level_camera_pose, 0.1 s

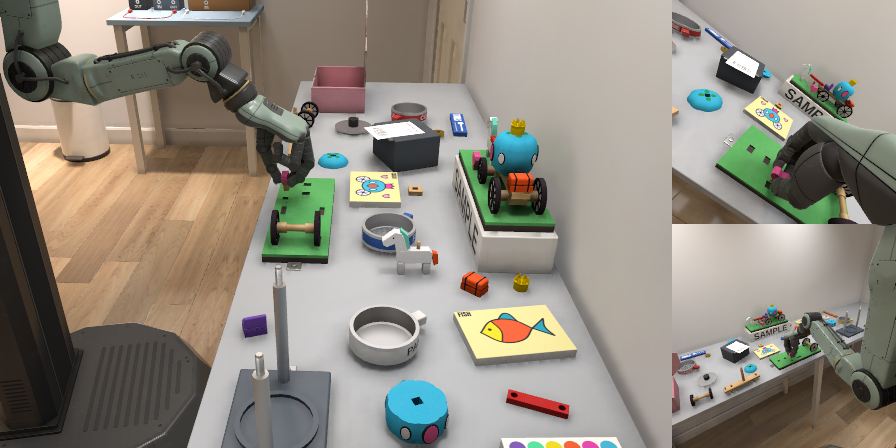R -94 492 1062, 1 100 0, 100 -1 -4, 9, tips 20 41 148, 31 69 150, 8 69 150, -14 51 69. Base. Camera 558, 0 49 87, 100 0 0
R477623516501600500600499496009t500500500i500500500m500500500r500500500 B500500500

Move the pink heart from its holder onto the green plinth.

R476625515500600500600500496000t500506498i500497499m500497499
